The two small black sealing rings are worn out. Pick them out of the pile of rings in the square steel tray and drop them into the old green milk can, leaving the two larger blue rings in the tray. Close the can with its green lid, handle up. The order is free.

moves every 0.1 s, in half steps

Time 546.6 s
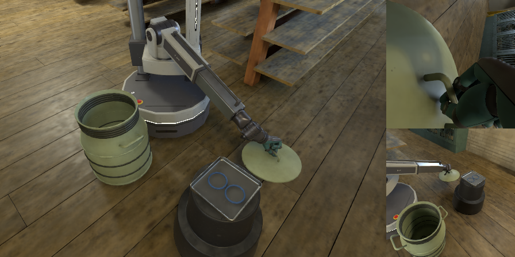C545 R612733433539582457574500568000t517548621i524555621m506547622r492529564l483531556e559683452

R500454500t503536474i495481492m497479485e500454500
R498448502e500450500
R498462502
Re500482500
R500482500t504537473i495484493m497478484e502482498
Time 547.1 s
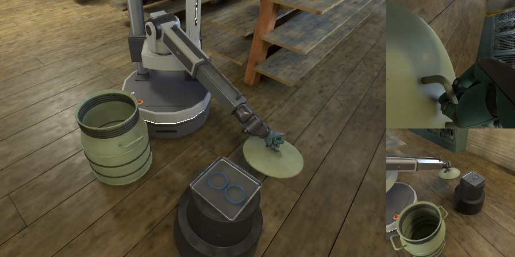C545 R612725433539582457573500568000t517548621i525553621m506547622r492529564l483531556e559675452

R500480500e500480498
R498468500e500468500
R498452500t504536474i499479491m497480486e500454500
R498456500i500477490e500458500
R498458500e500460500
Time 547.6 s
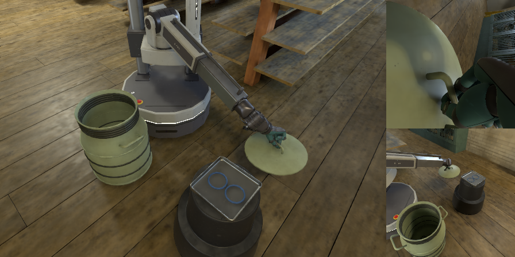C545 R612717433539582457574500568000t517548621i523555621m506546621r492529564l483531556e559667452

R498456500i497480492e500456498
R500452502t504537474i496483493m497479485e500454500
R500452502e500454500
R500448500i497480492m497480486e502450500
R498452500t504537473i500479491m497481486e500454500
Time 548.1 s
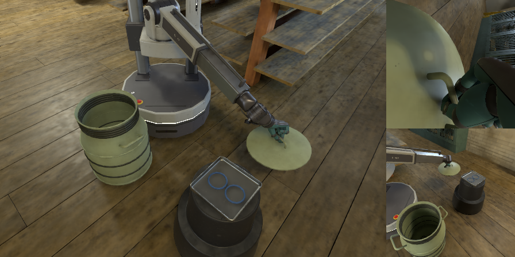C545 R612706433539582457574500568000t517548621i520556621m506546621r492529564l483531556e559656452

R498452500e500454500
R498452500i496482492e500454500
R498454500m497480485e502454500
R498464500e500464500
R498470500
